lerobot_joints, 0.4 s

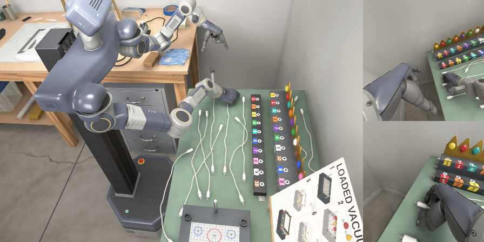R joints -25 63 -82 46 25 -45 102, 517 287 -3, -1 49 -87, 100 1 0, 16, tips 17 25 106, 17 69 107, 6 44 74, -10 40 66, -21 39 60. L joints 74 64 -44 110 67 -100 28, 443 352 260, 4 -25 -97, -98 -17 0, 72, tips 15 12 123, 15 -106 124, 6 -44 74, -10 -40 66, -21 -39 60. Torso joints 554. Base. Camera 533 -790 1032, -18 64 -74, 98 15 -11
{"right_j1.pos": -25.2, "right_j2.pos": 62.6, "right_j3.pos": -82.1, "right_j4.pos": 45.6, "right_j5.pos": 25.4, "right_j6.pos": -44.6, "right_j7.pos": 102.3, "right_grip.pos": 17, "right_thumb_x.pos": 17.2, "right_thumb_y.pos": 25.0, "right_thumb_z.pos": 106.2, "right_index_x.pos": 17.0, "right_index_y.pos": 69.1, "right_index_z.pos": 107.5, "right_middle_x.pos": 6.1, "right_middle_y.pos": 43.5, "right_middle_z.pos": 74.2, "right_ring_x.pos": -10.0, "right_ring_y.pos": 40.1, "right_ring_z.pos": 66.3, "right_little_x.pos": -21.5, "right_little_y.pos": 39.1, "right_little_z.pos": 59.9, "left_j1.pos": 74.2, "left_j2.pos": 63.6, "left_j3.pos": -44.0, "left_j4.pos": 109.7, "left_j5.pos": 67.3, "left_j6.pos": -99.9, "left_j7.pos": 28.2, "left_grip.pos": 75, "left_thumb_x.pos": 15.1, "left_thumb_y.pos": 12.3, "left_thumb_z.pos": 123.0, "left_index_x.pos": 15.5, "left_index_y.pos": -105.5, "left_index_z.pos": 123.8, "left_middle_x.pos": 6.1, "left_middle_y.pos": -43.7, "left_middle_z.pos": 74.4, "left_ring_x.pos": -9.8, "left_ring_y.pos": -40.1, "left_ring_z.pos": 66.2, "left_little_x.pos": -21.3, "left_little_y.pos": -39.2, "left_little_z.pos": 59.8, "t1.pos": 553.6, "forward.pos": 0.0, "left.pos": 0.0, "turn_left.pos": 0.0}

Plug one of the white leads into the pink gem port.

{"right_j1.pos": -25.2, "right_j2.pos": 62.6, "right_j3.pos": -82.1, "right_j4.pos": 45.6, "right_j5.pos": 25.3, "right_j6.pos": -44.6, "right_j7.pos": 102.4, "right_grip.pos": 10, "right_thumb_x.pos": 17.2, "right_thumb_y.pos": 30.0, "right_thumb_z.pos": 106.3, "right_index_x.pos": 17.0, "right_index_y.pos": 64.2, "right_index_z.pos": 107.6, "right_middle_x.pos": 6.1, "right_middle_y.pos": 43.5, "right_middle_z.pos": 74.6, "right_ring_x.pos": -9.9, "right_ring_y.pos": 39.9, "right_ring_z.pos": 66.5, "right_little_x.pos": -21.0, "right_little_y.pos": 38.3, "right_little_z.pos": 59.9, "left_j1.pos": 74.2, "left_j2.pos": 63.6, "left_j3.pos": -43.9, "left_j4.pos": 109.7, "left_j5.pos": 67.3, "left_j6.pos": -99.9, "left_j7.pos": 28.2, "left_grip.pos": 75, "left_thumb_x.pos": 15.1, "left_thumb_y.pos": 12.0, "left_thumb_z.pos": 123.1, "left_index_x.pos": 15.4, "left_index_y.pos": -105.7, "left_index_z.pos": 123.9, "left_middle_x.pos": 5.9, "left_middle_y.pos": -43.3, "left_middle_z.pos": 74.8, "left_ring_x.pos": -9.9, "left_ring_y.pos": -40.3, "left_ring_z.pos": 66.3, "left_little_x.pos": -21.1, "left_little_y.pos": -39.2, "left_little_z.pos": 59.7, "t1.pos": 553.6, "forward.pos": 0.2, "left.pos": 0.1, "turn_left.pos": 0.0}
